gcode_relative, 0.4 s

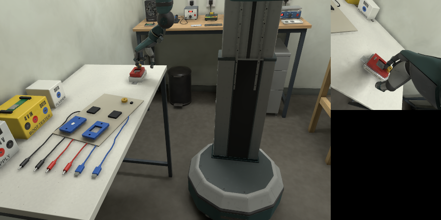R 70 -473 910, 0 0 -100, -1 -100 0, 31, tips 15 14 124, 17 78 125, 6 43 74. Base. Camera 1100 -110 1334, -82 -22 -53, -22 97 -7

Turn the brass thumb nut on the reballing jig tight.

G91 G1 X-8.6 Y-10.0 Z-0.5 A0.0 B0.0 C-0.6 S32.5
M100 (index) -0.5 1.6 0.1
M100 (base) 0.3 0.0 0.1
